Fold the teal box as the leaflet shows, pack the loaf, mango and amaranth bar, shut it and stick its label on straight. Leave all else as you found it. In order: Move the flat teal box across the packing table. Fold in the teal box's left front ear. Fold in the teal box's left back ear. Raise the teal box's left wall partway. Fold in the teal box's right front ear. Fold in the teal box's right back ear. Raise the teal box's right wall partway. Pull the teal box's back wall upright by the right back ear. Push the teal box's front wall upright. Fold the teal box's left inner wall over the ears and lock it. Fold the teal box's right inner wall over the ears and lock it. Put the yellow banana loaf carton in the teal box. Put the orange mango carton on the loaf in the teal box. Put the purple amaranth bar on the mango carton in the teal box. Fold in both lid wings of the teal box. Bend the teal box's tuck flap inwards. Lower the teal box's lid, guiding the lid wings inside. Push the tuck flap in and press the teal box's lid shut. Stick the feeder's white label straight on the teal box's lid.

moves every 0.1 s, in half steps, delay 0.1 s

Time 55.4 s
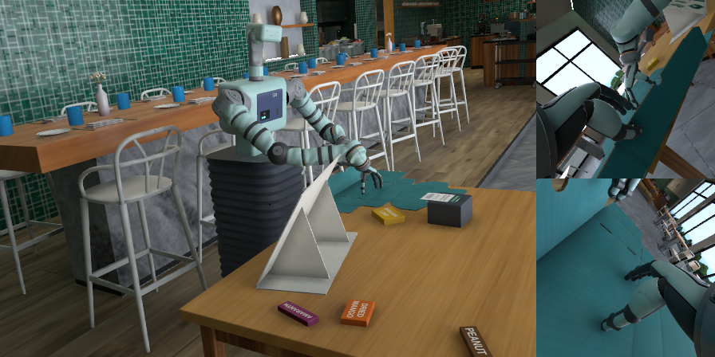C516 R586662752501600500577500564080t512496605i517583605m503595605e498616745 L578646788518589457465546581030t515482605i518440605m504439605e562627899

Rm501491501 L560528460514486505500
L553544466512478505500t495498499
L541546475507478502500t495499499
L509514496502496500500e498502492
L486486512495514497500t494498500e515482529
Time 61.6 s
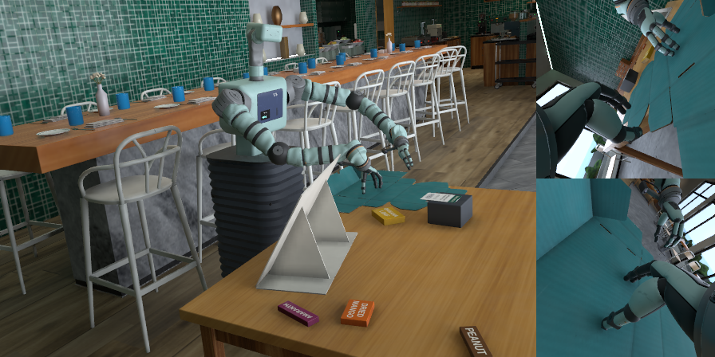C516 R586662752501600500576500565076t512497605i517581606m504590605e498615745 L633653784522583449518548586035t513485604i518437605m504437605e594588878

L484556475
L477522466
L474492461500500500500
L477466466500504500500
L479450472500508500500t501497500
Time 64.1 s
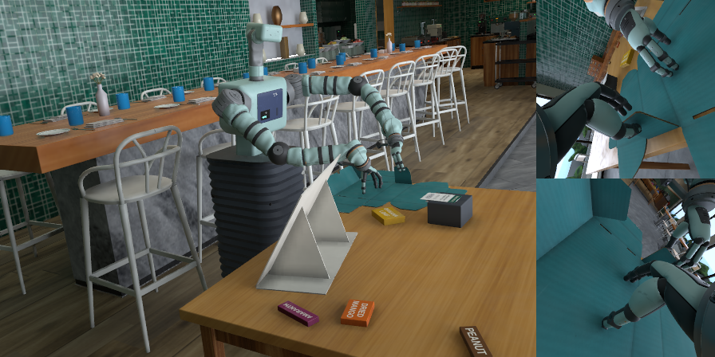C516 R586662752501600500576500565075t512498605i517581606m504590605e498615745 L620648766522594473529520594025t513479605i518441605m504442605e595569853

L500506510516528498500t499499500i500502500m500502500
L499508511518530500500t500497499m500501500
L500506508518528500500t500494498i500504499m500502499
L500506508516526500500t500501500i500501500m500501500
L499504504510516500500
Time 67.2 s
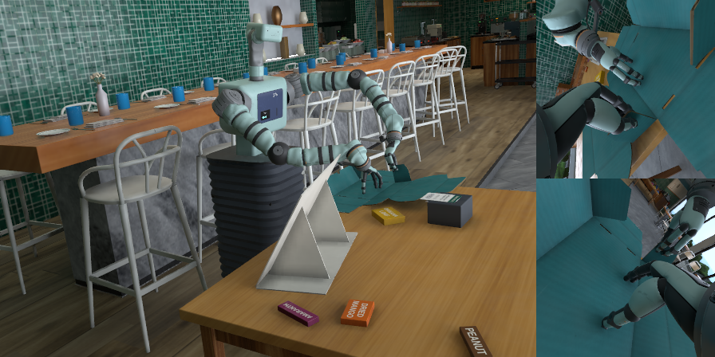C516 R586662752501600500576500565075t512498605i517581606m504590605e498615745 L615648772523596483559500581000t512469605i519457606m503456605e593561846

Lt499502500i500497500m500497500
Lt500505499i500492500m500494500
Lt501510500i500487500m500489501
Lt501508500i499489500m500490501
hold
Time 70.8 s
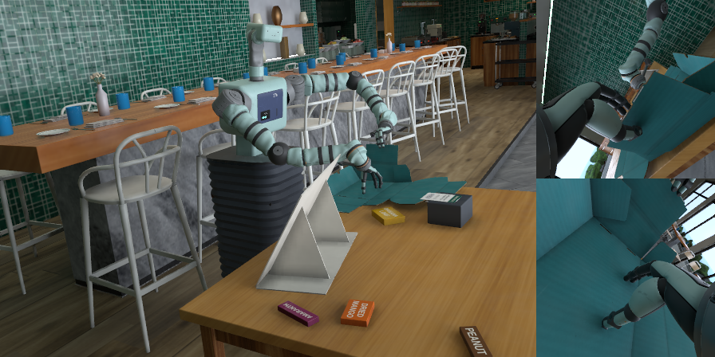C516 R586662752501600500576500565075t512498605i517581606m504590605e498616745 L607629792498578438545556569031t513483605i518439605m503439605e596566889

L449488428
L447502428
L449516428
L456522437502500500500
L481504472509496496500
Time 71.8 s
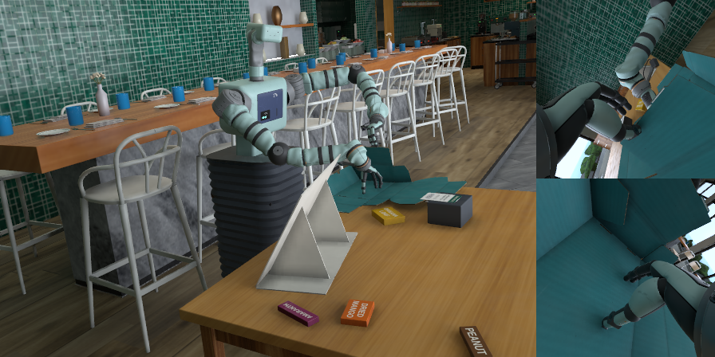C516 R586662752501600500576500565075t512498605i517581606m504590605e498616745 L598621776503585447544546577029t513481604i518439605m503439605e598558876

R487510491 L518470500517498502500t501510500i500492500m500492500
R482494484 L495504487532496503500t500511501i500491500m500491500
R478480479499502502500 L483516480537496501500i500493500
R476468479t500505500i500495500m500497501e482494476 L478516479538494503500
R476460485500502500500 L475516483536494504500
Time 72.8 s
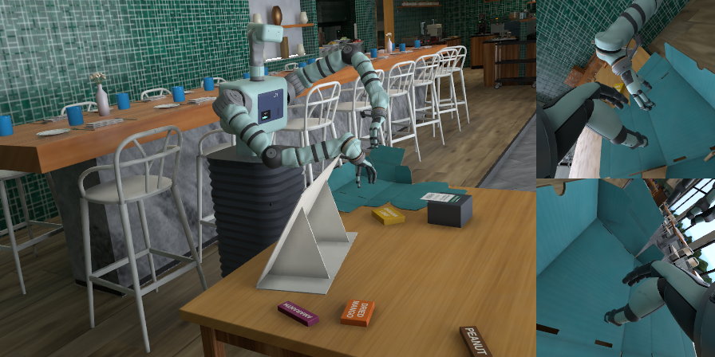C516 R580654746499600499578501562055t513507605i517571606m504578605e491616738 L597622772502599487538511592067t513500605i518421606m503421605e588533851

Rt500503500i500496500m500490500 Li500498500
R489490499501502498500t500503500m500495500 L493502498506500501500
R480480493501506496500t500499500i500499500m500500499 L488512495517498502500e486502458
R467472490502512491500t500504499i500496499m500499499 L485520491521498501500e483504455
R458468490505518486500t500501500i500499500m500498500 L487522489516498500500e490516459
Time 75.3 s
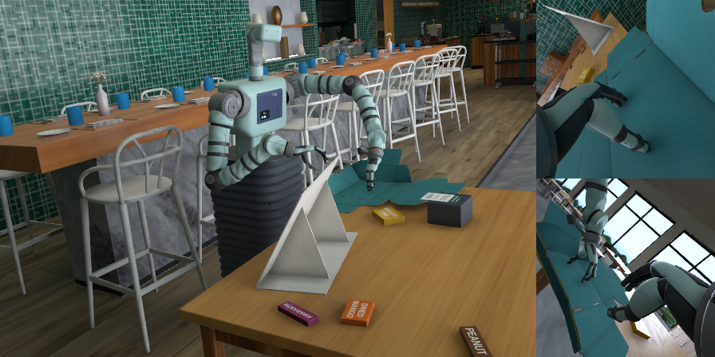C516 R536630743553585496585447494041t513513605i517566605m504566605e432640760 L589662763500600499536501593074t512504605i517417606m503419604e586566832

Lt501500500
Lm500496503
hold
R505498497 Lm500495503
Lt501499499i500499499
Lm500494503
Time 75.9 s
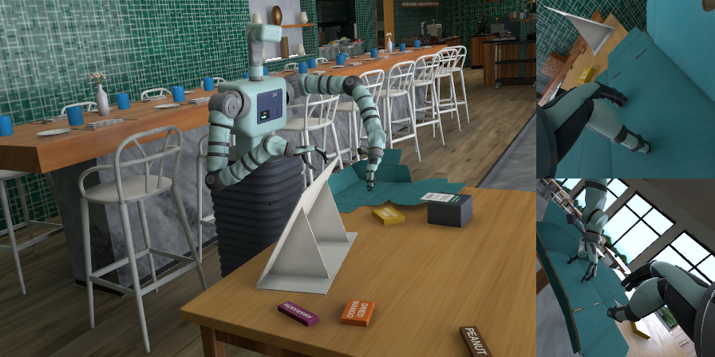C516 R536630743553585496585447494041t513513605i517566605m504566605e432640760 L589662763501600498536501593074t512505605i518418606m503419604e587567833

R503500497 Lm500493503
L499526504508500500500
R500506500 Lt501498501m500492503
R487538507
R478572512t500503500i500498500m500497500 Lm499491502
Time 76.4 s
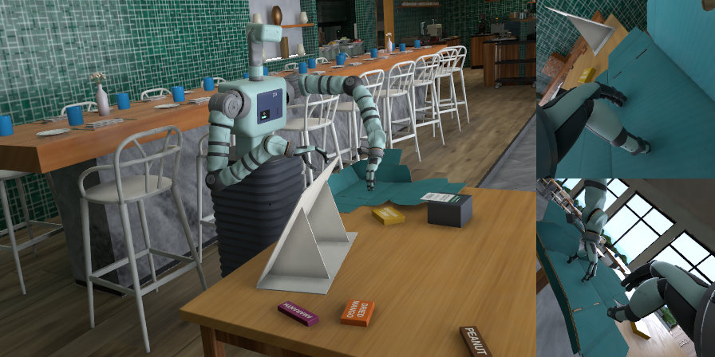C516 R536630743553585496585447494041t513513605i517566605m504566605e432640760 L589662763500600498536502593075t513505603i518417605m504419605e587567833

R487584505t500505500i500495500m500495500e460498537 Lt501498501i500500501
R504578493500498500500m500495500e484498512 Lt501498501m499490502
R526552481502488500500i500499500m500499500e505492464 Lt501498501m499490502
R539520474502478501500t500507499i500497500m500498500 Li500501500
R541496475500472502500t500501500i501500500m500499500 Lm499489502
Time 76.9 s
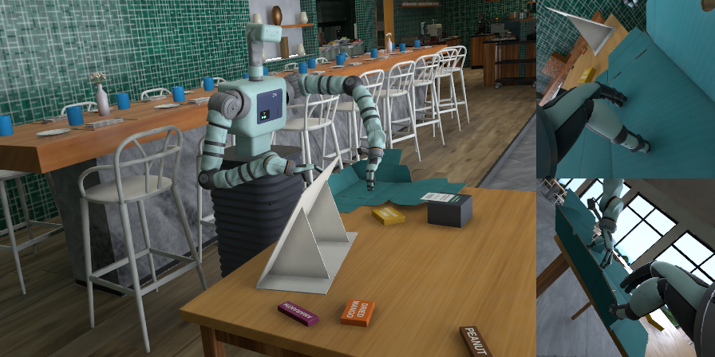C516 R535649743554584498584446497032t513517605i517562605m504561605e425639763 L589661763501600498536502593074t512504605i518416606m504418605e587567833

R538484480500468500500t500504499i500497500m500498499 Lm498489501
R536482487500464500500t499498500i501500500m499500500 Lm498488501
R535484491500464502500
R534484498502464501500i500501500m500501500
R533486502502464500500 Lm498487500
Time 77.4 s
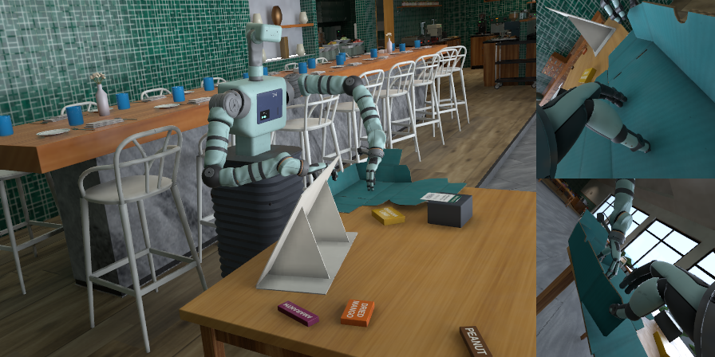C516 R545646740551585514582447523031t513516604i518560605m503560605e434629737 L589661763500600497536502593074t513504605i518417605m504419605e587567833

R533488508500464500500 Lt501499500
R534490512500466500500t500503500 Lm498486500
R533492517502468500500t501504500
R532494523502468501500 Lm498485500
R531496536500474502500t501504499
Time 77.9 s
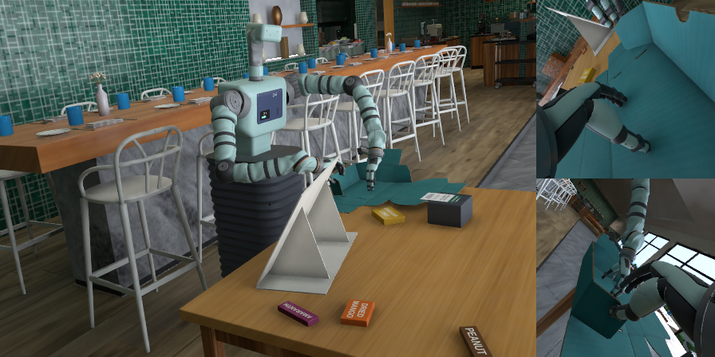C516 R553643743544585530570447548033t512516605i518561605m504561605e448624728 L589661763500600498536502593074t513504605i518417605m504419605e587567833

R529500544500482500500t501504499
R523506550500488500500 Lm497485500
R513512552500492500500t500503500 Lm497484500
R502514549500494500500
R493514539500496502500
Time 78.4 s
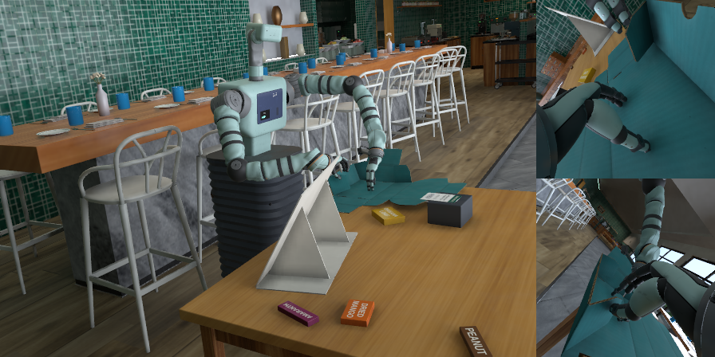C516 R559644756538585536561447559029t513519604i518561605m504561605e459625730 L589661763500600498536502593074t513504605i518417605m504418605e587566833

R486516534502496501500 Lm497483499
R485514524502498500500
R499498494t501500500 Lt501500500
R511482460500504500500 Lm497483499
R511478444500506500500t501499500
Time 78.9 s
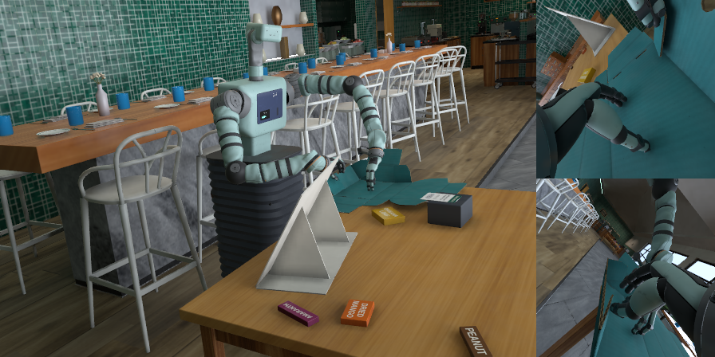C516 R556647764537585538559447561028t512520604i518561605m504561605e457627732 L589661763500600498536502593074t512504605i518417605m503418605e587566833

R504476441500506500500 Lt502501500m497483499
R492470444500506502500t501498500
R485462446502508501500t500498500
R482442451502510500500
R484430459500510500500 Lt502501500
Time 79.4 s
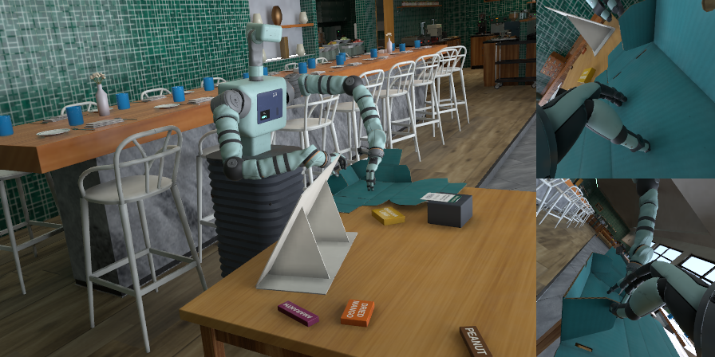C516 R556639749539585535563447557030t513518604i518561605m504561605e455621726 L589662763500600498536501593076t513504605i518417605m503415605e587566833

R492452475
Lt501498500i500501500m500494500
R502498500 Lt500491501i500505501m501505501
R502500500 Lt500485502i500509502m502514502
Lt500481502i500511502m502515502
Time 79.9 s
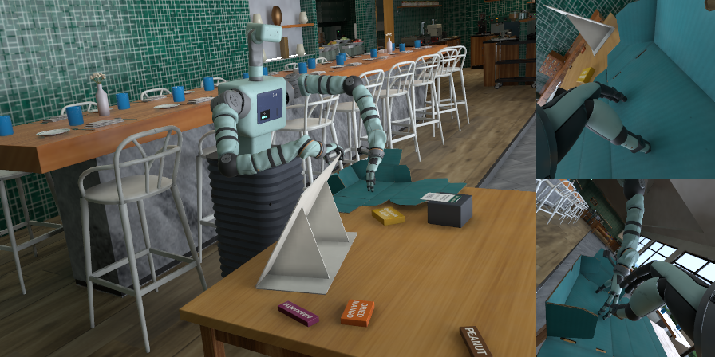C516 R553629744541585534565447554031t513518604i518561605m504561605e451617721 L589662763500600499536501593081t513505604i518417605m502404604e586566832

Lt500482502
R513498501495500505500t500494500i500506500m500506500 L502516508t501481501i500511501
R533496500486500518500t500490500i500510500m500510500 L509498510
R546494501480500526500 L513478511
R548492503478502526500 L515462511t500489499i500510500m500512500
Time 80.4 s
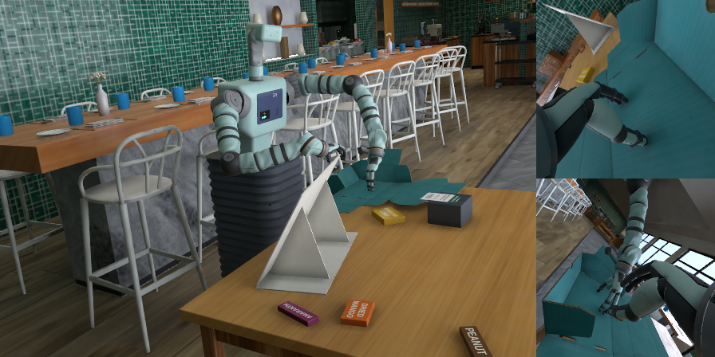C516 R556629743535589530568454557040t513513604i518566605m504566605e456614719 L590661763500600500536500593061t513492606i518423606m503413605e586565832

R545490506478502526500 L513450511t500484496i500515497m500516498
R541490506478500526500 L509450510t499502499i500497499m500503499
R524492504485500516500 L506468507i500493499m500499500
Li500496500m500501500
R500498500 Li500504500m500505500
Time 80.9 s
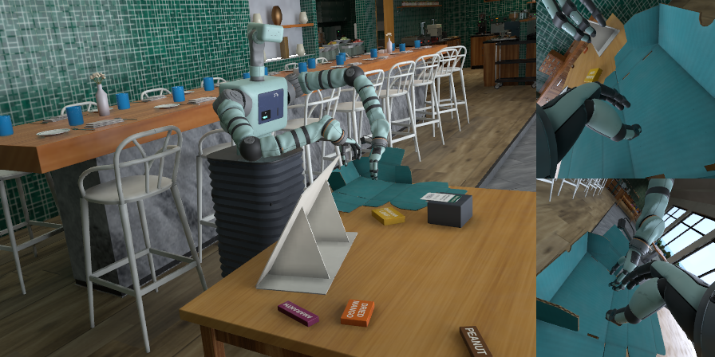C516 R567628743514598512576481562050t513508604i518570605m504571605e473601715 L593651765501600501536498593042t513483604i518431606m504425605e587556834

Li500505500
Lm500505500
R499496502 L499496502m500502500
R501496504499500502500 L499494504t501493499i500504499
R503498503497500505500 L499490504t501500500i500501500m500503500
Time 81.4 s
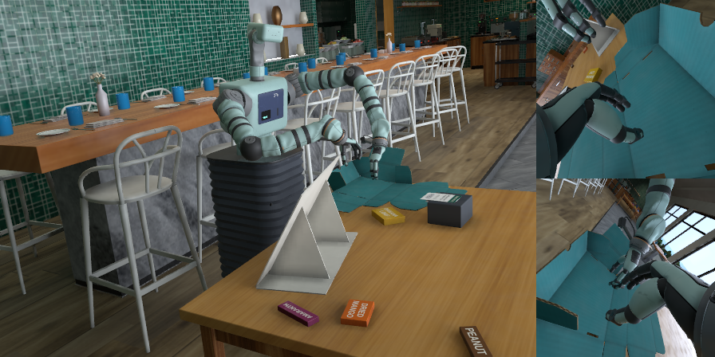C516 R567628743514598512576481562050t513508604i518570605m504571605e473601715 L593651765501600502536498593042t512487604i518434605m504432605e587556834

R514500505492500510500 L507480504498502499500t500501500i500499500
R529504507485500516500 L520466507497504497500t500501500i500500501m500501500
R536514512484502518500t500494500i500506500m500506500 L535460510495506495500t500497500i500504500m500505500
R534524514487502514500t500488500i500512500m500512500 L548460511492510494500m500505500
R527536516492500508500i500511500 L561464512489516488500m500505500
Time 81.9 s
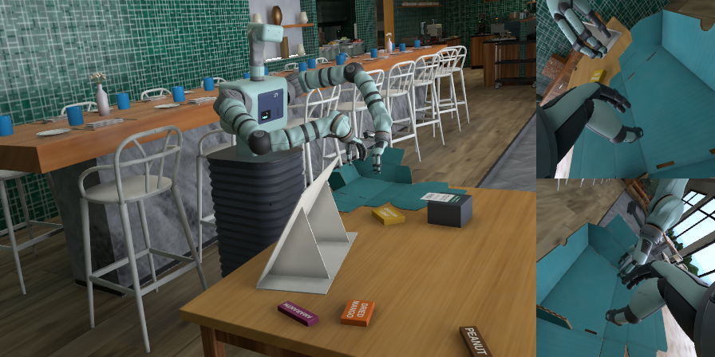C516 R573630744503600503578496563052t513507604i518572605m504572605e483596717 L598645766503600499539500592037t513485604i518436606m504434605e588552837

R521546519495500505500i500507500m500507500 L571468513486520485500t500496500i500503500m500501500
R516556523t500497500 L575470512484522485500t500501500i500501500m500501500
R514560523 L575476512486522485500t500498500i500502500m500501500
R514568523 L558490510489516488500t500501500i500501500
R514578521 L532508504492510494500t500497500i500502500
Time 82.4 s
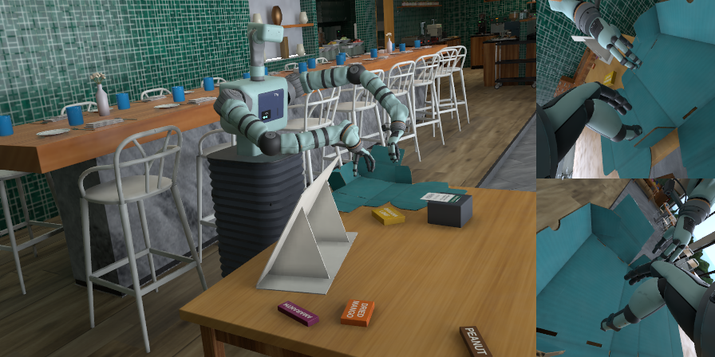C516 R579644749498600499578502563075t513496604i518583605m503583605e490601724 L618637768514598485555505583030t513482604i518440605m504439605e592556844

R511574518 L511524501t499500500i500501500
R505560513 L500534500t500497500i500502500m500501500
R500546508 L496542499500500498500t499500500i500499500
R499532502 L495544497
R496524499 L498530499t499500500i500499500m500501500
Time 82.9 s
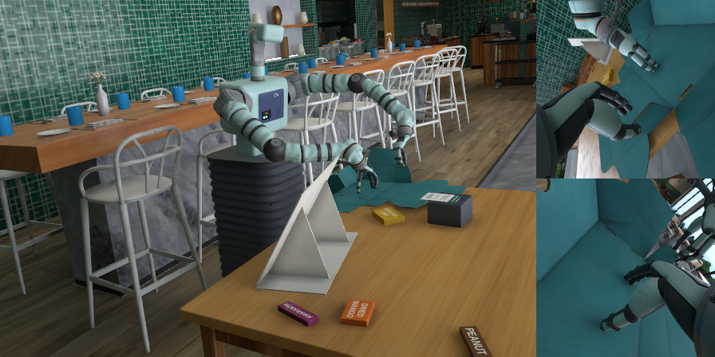C516 R582662753499600499578501563075t513495604i518583605m504582604e494608732 L623644769516597481559506580026t513480604i518442605m504440605e592566843

R496522499 L500514498t500499500
Rm500502502
Lt501500500
Rm500503503
hold
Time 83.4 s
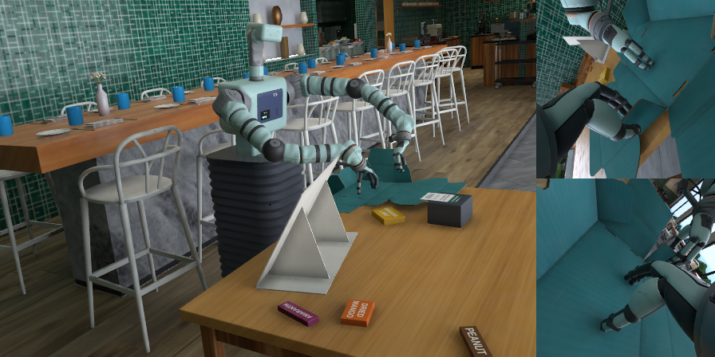C516 R582662753501600500578499563075t513495604i518583605m504581604e493609733 L622649768516597481559506580026t513480604i518441605m504441605e591570841

Rm500504503
L502496501
hold
Rt500501500m499505503
hold
Rt500502501m499506503
Lt500496500i500504500m500504500
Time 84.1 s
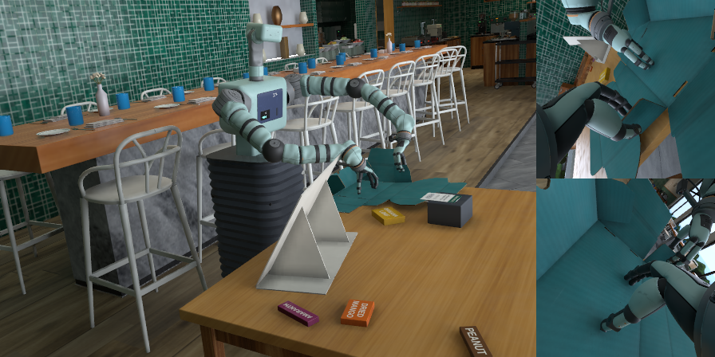C516 R582662753502600500578499563075t513495604i518583605m504581605e493609733 L622648769516597481559506580026t513480604i518441605m504441605e591570841

Rm499507502 Lt500495500i500505500m500505500
Li500505500m500505500
Rt500501500 Lt500496500i500505500m500505500
Rm499508502 Lt500496500i500505500m500505500
Lt500496500i500505500m500505500
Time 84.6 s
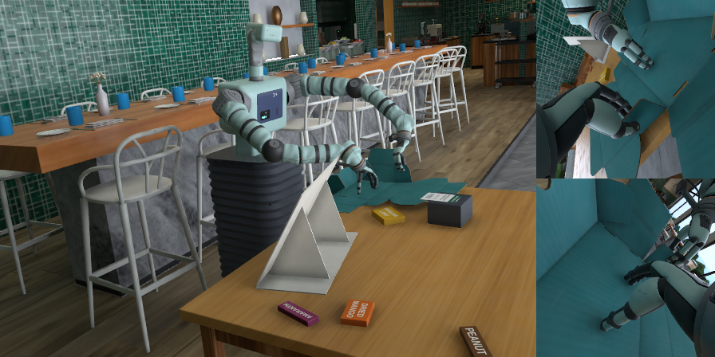C516 R582662753502600500578498563074t513496605i518583605m504582605e493609733 L622648768516597481559506580016t513475604i518447605m504447605e591570841

Lt499496500i500505500m500505500
Lt499496500i500505500m500505500
Rt500500499m499509501 Lt500495500i500506500m500505500
Lt500495500i500506500m500505500
L499498504t500495500
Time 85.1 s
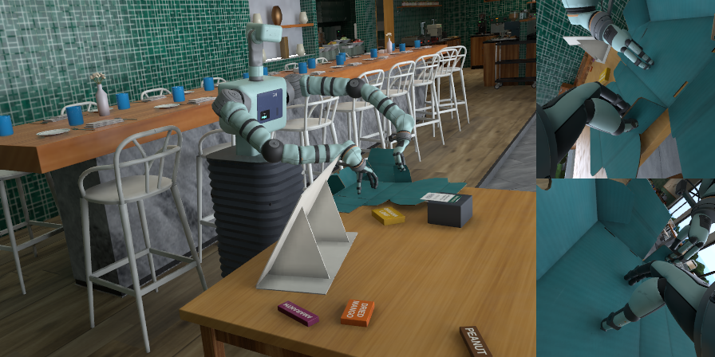C516 R582662753502600500578498563074t513496605i518583605m504582606e493609733 L622648768516597481559506580003t513470605i518454606m504454605e591570841

Rm499509501 L485494514501502498500t500495498i500504498m500502499
L472490521501504498500t502487494i499508496m500504497
L465492527501504498500t504479490i499511494m500505496
Rt500500501m498510501 L464496528502504500500i499511494
L464502528502504500500t505477491i499511495m500505498
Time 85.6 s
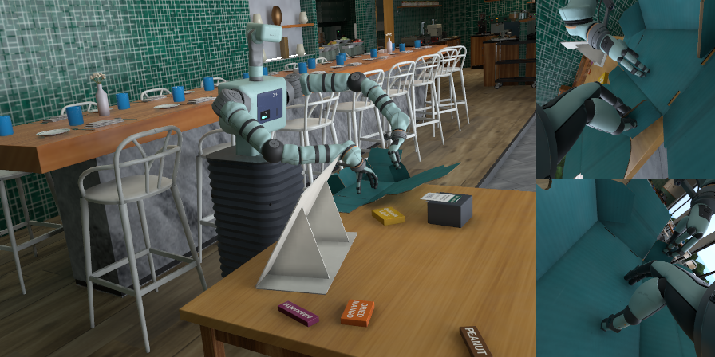C516 R582662753502600500578498563075t513496604i518583605m504582605e493609733 L617646772519596481561504579000t511469604i518459605m504458604e593563847

L465508527
R498524500m498510500 L467514527502502500500t505478491i496512494
Rm498511500 L469518524502502500500t506478491i494512494
L472522521504502499500
L483518514
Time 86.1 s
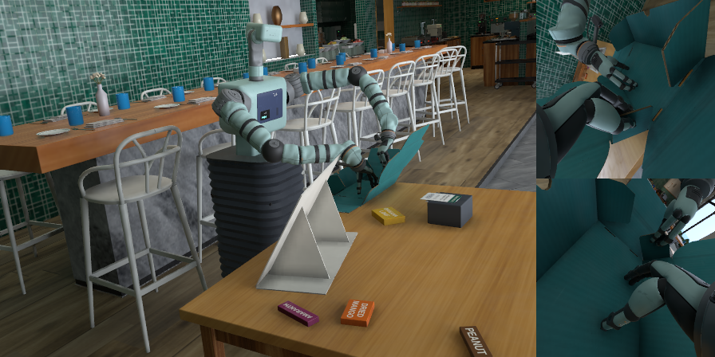C516 R582662753502600500578498563074t513496605i518583605m504582605e493609733 L608648779521596481562502578000t510468604i518458605m503457604e595558853

L505500497500500502500
L528486481499500504500t509479491
Rm498512500 L539484474499500506500
L542488471499498504500
L546494468499496504500
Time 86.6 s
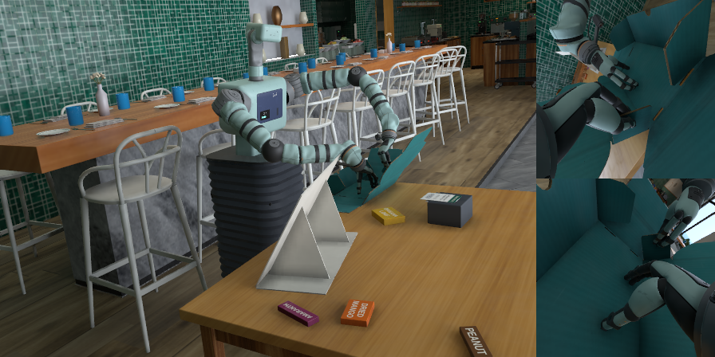C516 R582662753502600500578499563074t513496605i518583605m503582605e493609733 L610647777519596482563503578000t510468604i515458605m503457605e595559852

Rt500499499 L540498472t505486495i501509497m501504498
L525500484t500496499i500502499m500501499
Lt498500500i500499500m500499500
Rt500499500m498512501 Lt498501500i499497500m500498500
Lt499501499i499497500m500497500
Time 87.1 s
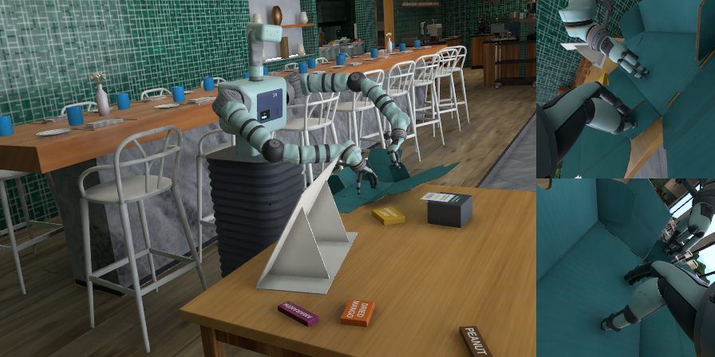C516 R582662753502600500578499563074t513496604i518583605m503583605e493609733 L618646772517597482561504579000t511470605i516458605m503457605e593564846

Rm498513501 Lt500501499i499494501m500497500
Lt500505499i500493499m500492500
Rm498513500 Lt501511499i500481498m500488500
Rt501498500 Lt502509500i502483500
Rm498513500 Lt502504500i502490500
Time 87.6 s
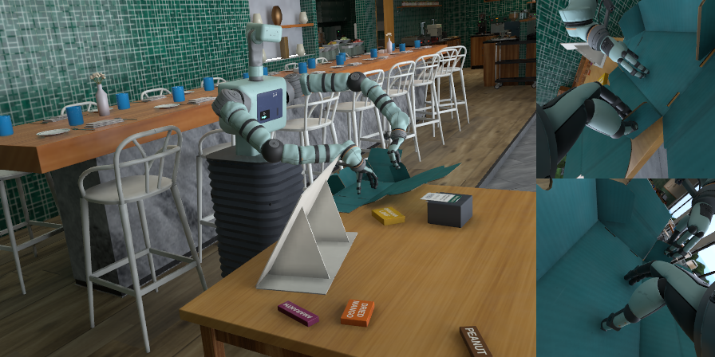C516 R582662753502600500578498563074t513496604i518583605m503583605e493609733 L618646772518597481561504579013t511475604i515451605m503448605e593564846

hold
Li501502500
Rm498514500 Li501501500
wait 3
Rt500499499m498514499
L502502501
hold
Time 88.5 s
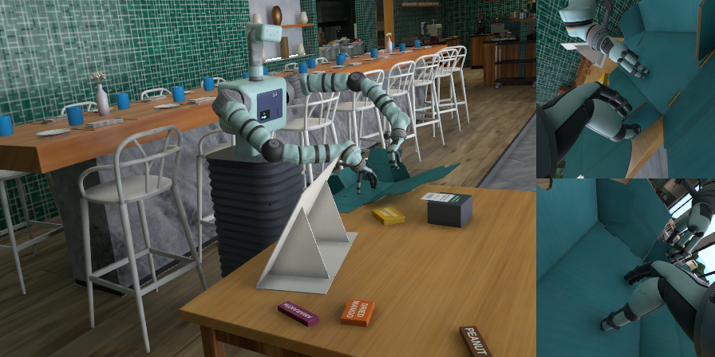C516 R582662753502600500578498563075t513495605i518583605m503583605e493609733 L618646772518597481561504579025t513480604i518442605m503442605e593564846

hold
Rm498514500
hold
Rt500502500i500499500m498509501 Lt500502500i500498500m501498500
R499500494t500509500i500493500m500495501 L496474507m501497500
R496468484t500514501i500488500m500488501 L483438514500498502500m500498500
R493442471497504505500t500514501i500488500m500489500 L468436512503492505500t500506500i500494500m500493500e498424515
